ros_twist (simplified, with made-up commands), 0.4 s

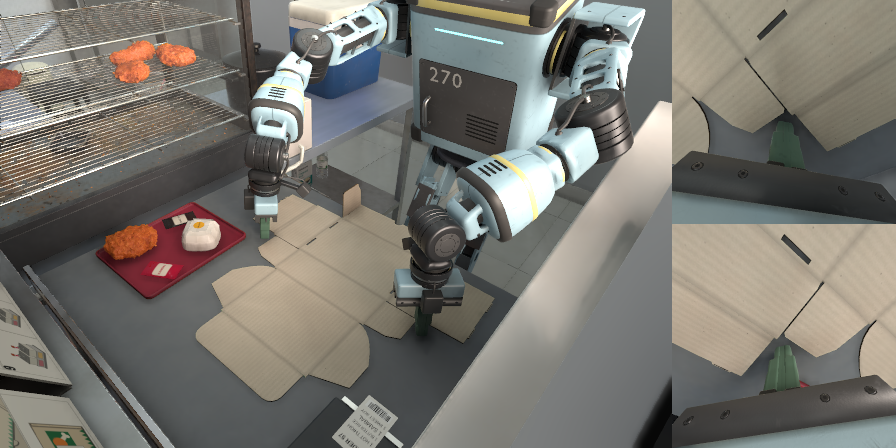R 636 -169 13, 6 -7 -100, 62 78 -2, 0. L 623 249 13, 6 8 -99, -67 74 2, 0. Base. Camera 1104 442 630, -60 -51 -61, -66 75 3

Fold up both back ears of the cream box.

right_twist: {linear: {x: -0.002, y: 0.027, z: 0.055}, angular: {x: 0.03, y: -0.05, z: 0.00}}
right_gripper: {position: 0.000}
left_twist: {linear: {x: 0.001, y: -0.026, z: 0.054}, angular: {x: -0.04, y: -0.05, z: 0.01}}
left_gripper: {position: 0.000}
cmd_vel: {linear: {x: 0.000, y: 0.000}, angular: {z: 0.000}}
